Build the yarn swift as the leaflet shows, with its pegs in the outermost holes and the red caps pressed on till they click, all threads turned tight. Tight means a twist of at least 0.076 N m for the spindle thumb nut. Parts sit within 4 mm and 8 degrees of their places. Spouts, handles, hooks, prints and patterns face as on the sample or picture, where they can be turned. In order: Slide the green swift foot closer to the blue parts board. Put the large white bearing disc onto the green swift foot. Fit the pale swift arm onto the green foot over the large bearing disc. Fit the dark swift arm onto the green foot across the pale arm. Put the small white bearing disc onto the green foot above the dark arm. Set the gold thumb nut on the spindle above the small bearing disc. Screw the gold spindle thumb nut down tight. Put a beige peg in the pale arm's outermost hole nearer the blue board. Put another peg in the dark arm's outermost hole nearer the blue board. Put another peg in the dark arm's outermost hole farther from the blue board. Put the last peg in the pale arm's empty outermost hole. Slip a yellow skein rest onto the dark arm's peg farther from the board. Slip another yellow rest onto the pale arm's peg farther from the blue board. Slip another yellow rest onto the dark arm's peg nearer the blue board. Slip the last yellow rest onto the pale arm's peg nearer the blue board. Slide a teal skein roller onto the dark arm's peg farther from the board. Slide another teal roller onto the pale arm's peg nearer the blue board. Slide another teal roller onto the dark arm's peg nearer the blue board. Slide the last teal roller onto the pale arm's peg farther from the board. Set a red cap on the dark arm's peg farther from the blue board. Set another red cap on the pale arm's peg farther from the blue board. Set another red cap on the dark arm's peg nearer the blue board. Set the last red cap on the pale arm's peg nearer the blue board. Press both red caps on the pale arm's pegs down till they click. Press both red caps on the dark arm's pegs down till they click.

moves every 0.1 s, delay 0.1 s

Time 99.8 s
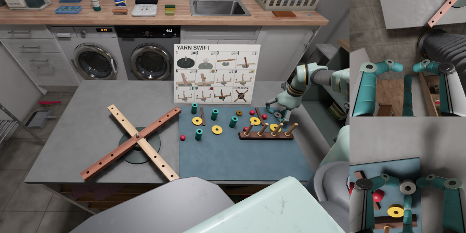C550 R622655379500600500580500440040t500472633i524514632m476514632e611562318 L389584279500600500590500543022t500519633i517490633m484490633e358531215 E476550

hold
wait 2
Rt500506499i496497500m504498500
hold
Rt500505500m504498500
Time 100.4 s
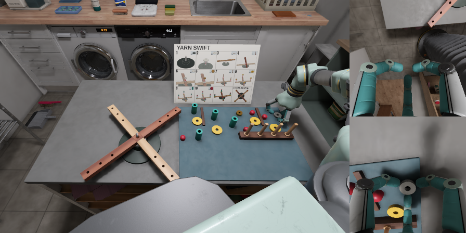C550 R622655379500600500580500440035t500475633i522513632m478513632e611562318 L389584279500600500590500543022t500519633i517490633m484490633e358531215 E476550

Rt500503500i496498500m504498500
Rt500499499i499499499m502499499
Rt500500498i496498497m504498497
R499495499
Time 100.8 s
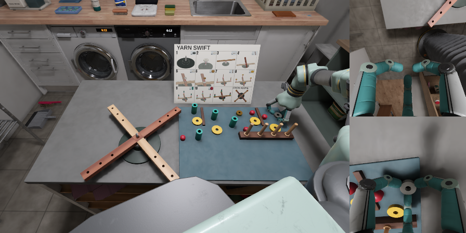C550 R622655379500600500580500440031t500477632i521512632m480512633e611562318 L389584279500600500590500543022t500519633i517490633m484490633e358531216 E476550

R499489499t500503499i496498498m504498498
R496476498i497498499
R492462496
R480450494i496498499
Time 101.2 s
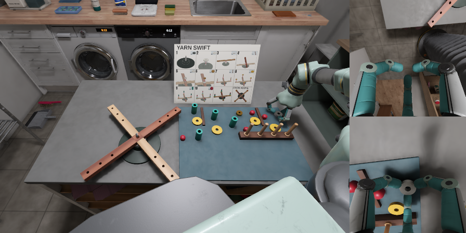C550 R621651379500600500580500440030t500477632i520511632m480511632e613560316 L389584279500600500590500543022t500519633i517490633m484490633e358531215 E476550

R466445490
R450449487
R438458484
R430469483
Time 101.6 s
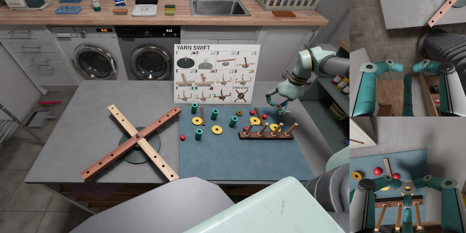C550 R612637377500600500580500440030t500477632i520511632m480511632e618554311 L389584279500600500590500543022t500519633i517490633m484490633e358531216 E476550

R425479481
R423486481e492493510 Le500501502
R422491480e487493516
R422493480
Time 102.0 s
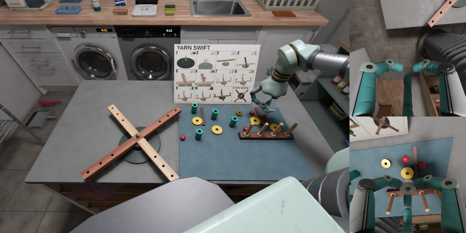C550 R590631372500600500580500440030t500477632i520511632m480511632e619552310 L389584279500600500590500543022t500519633i517490633m484490633e358531216 E476550

R422494479
R421495479
R421495479
R422495480
